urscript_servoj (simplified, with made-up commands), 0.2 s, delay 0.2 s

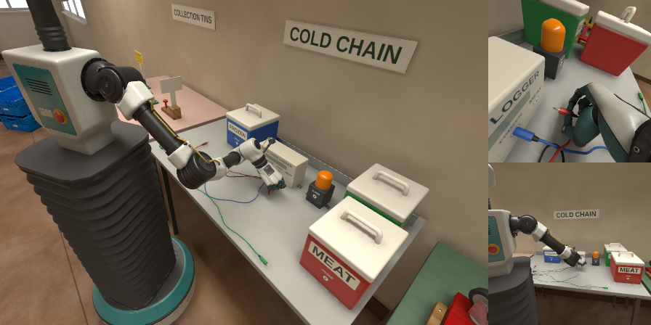R joints -14 47 85 5 -80 135, 287 -644 41, 28 -18 -94, -52 -85 0, 2, tips 18 34 107, 20 55 109, 6 46 63, -10 43 56, -22 42 51. Torso joints 447. Base. Camera -535 -751 771, 76 25 -60, 34 -94 4
servoj([-0.2405, 0.8138, 1.4833, 0.0940, -1.3924, 2.3489])
rq_move(251)
set_thumb([0.018, 0.034, 0.107])
set_index([0.020, 0.055, 0.109])
set_middle([0.006, 0.046, 0.063])
set_ring([-0.010, 0.043, 0.056])
set_little([-0.022, 0.042, 0.051])
set_torso([0.447])
set_base([0.000, 0.000, 0.0000])

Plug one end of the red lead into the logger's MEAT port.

servoj([-0.1142, 0.7712, 1.3761, 0.0729, -1.4057, 2.2703])
rq_move(255)
set_thumb([0.018, 0.040, 0.102])
set_index([0.021, 0.044, 0.102])
set_middle([0.006, 0.045, 0.062])
set_ring([-0.010, 0.044, 0.056])
set_little([-0.022, 0.041, 0.051])
